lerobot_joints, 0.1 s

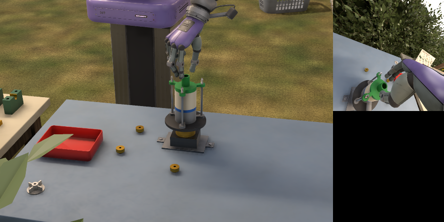R joints -47 93 116 -35 -82 74, 560 405 1027, 0 0 -100, 90 -43 0, 35, tips 15 22 122, 24 73 123, 6 73 123, -9 32 78, -18 33 71. Torso joints 702. Base. Camera 1735 777 1561, -83 -30 -47, -33 94 -2
{"j1.pos": -47.3, "j2.pos": 92.6, "j3.pos": 115.6, "j4.pos": -35.4, "j5.pos": -81.9, "j6.pos": 74.4, "grip.pos": 38, "thumb_x.pos": 15.3, "thumb_y.pos": 22.4, "thumb_z.pos": 122.5, "index_x.pos": 23.6, "index_y.pos": 72.8, "index_z.pos": 123.0, "middle_x.pos": 6.3, "middle_y.pos": 72.7, "middle_z.pos": 122.5, "ring_x.pos": -8.9, "ring_y.pos": 31.8, "ring_z.pos": 78.4, "little_x.pos": -18.1, "little_y.pos": 32.5, "little_z.pos": 70.6, "t1.pos": 701.7, "forward.pos": 0.0, "left.pos": 0.0, "turn_left.pos": 0.0}

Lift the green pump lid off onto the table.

{"j1.pos": -47.3, "j2.pos": 91.2, "j3.pos": 114.9, "j4.pos": -35.5, "j5.pos": -80.7, "j6.pos": 75.2, "grip.pos": 38, "thumb_x.pos": 15.4, "thumb_y.pos": 22.4, "thumb_z.pos": 122.6, "index_x.pos": 23.6, "index_y.pos": 73.5, "index_z.pos": 123.0, "middle_x.pos": 6.6, "middle_y.pos": 73.3, "middle_z.pos": 122.8, "ring_x.pos": -9.1, "ring_y.pos": 31.6, "ring_z.pos": 77.4, "little_x.pos": -17.4, "little_y.pos": 32.9, "little_z.pos": 71.1, "t1.pos": 701.8, "forward.pos": 0.1, "left.pos": -0.1, "turn_left.pos": 0.0}
